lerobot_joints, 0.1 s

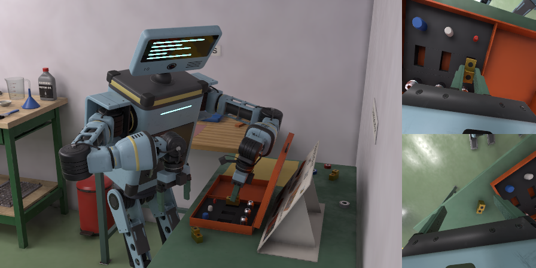R joints 97 60 -79 126 88 -95 66, 378 -258 1007, -1 0 -100, 0 100 0, 110. L joints 95 19 -89 94 94 -86 98, 415 25 938, -24 -11 -96, -43 90 0, 22. Torso joints 478. Base. Camera 1430 -1284 1739, -64 70 -32, 74 67 0
{"right_j1.pos": 96.9, "right_j2.pos": 59.9, "right_j3.pos": -79.3, "right_j4.pos": 126.2, "right_j5.pos": 87.7, "right_j6.pos": -94.7, "right_j7.pos": 65.7, "right_grip.pos": 100, "left_j1.pos": 95.1, "left_j2.pos": 19.5, "left_j3.pos": -88.8, "left_j4.pos": 93.5, "left_j5.pos": 94.3, "left_j6.pos": -85.7, "left_j7.pos": 98.5, "left_grip.pos": 20, "t1.pos": 477.9, "forward.pos": 0.0, "left.pos": 0.0, "turn_left.pos": 0.0}

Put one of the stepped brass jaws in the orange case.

{"right_j1.pos": 96.8, "right_j2.pos": 59.9, "right_j3.pos": -79.3, "right_j4.pos": 126.2, "right_j5.pos": 87.7, "right_j6.pos": -94.7, "right_j7.pos": 65.7, "right_grip.pos": 100, "left_j1.pos": 95.0, "left_j2.pos": 19.5, "left_j3.pos": -88.8, "left_j4.pos": 93.4, "left_j5.pos": 94.2, "left_j6.pos": -85.7, "left_j7.pos": 98.4, "left_grip.pos": 12, "t1.pos": 478.0, "forward.pos": -0.1, "left.pos": -0.1, "turn_left.pos": 0.0}
